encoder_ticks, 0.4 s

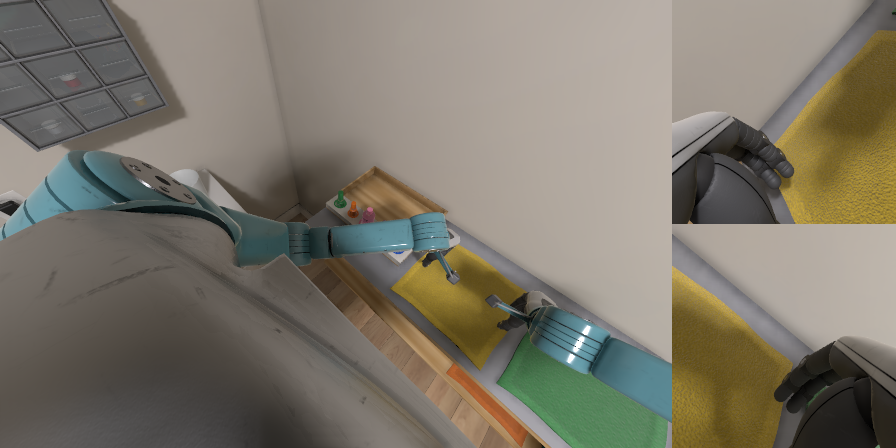R joints 83 32 -118 104 -152 66 -72, 482 -148 27, 0 0 -100, 99 -15 0, 50, tips 15 14 124, 21 79 125, 4 79 125. L joints 30 13 -45 97 5 -76 38, 492 60 28, 0 0 -100, -99 16 0, 50, tips 15 -14 125, 21 -79 125, 4 -80 125. Torso joints 363. Base. Camera 101 51 582, 41 41 -82, 71 -71 0
2994,2409,706,3237,323,2803,1231,50,15,14,124,21,79,125,4,79,125,2391,2192,1533,3151,2100,1184,2484,50,15,-14,125,21,-79,125,4,-80,125,363,0,0,2048

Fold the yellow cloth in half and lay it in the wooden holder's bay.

2962,2396,700,3197,297,2782,1241,50,15,14,124,21,79,125,4,79,125,2377,2188,1528,3112,2083,1229,2491,50,15,-14,125,21,-79,125,4,-79,126,363,0,0,2048
